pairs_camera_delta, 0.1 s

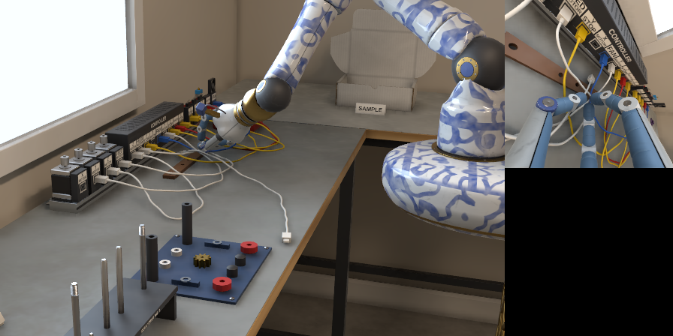R -111 -61 1724, -62 37 69, 37 -64 67, 7, tips 0 -12 144, 10 5 144, -9 5 144. Base. Camera 527, 2 -95 -31

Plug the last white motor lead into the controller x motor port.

position x=-5 y=+12 z=+10 rotation rx=+0.0 ry=-0.1 rz=+0.0 grip=+1 thumb thumb_x=+0 thumb_y=-4 thumb_z=+2 index index_x=+4 index_y=+3 index_z=+3 middle middle_x=-5 middle_y=+3 middle_z=+3 | base forward=+0 left=+0 turn_left=+0.0
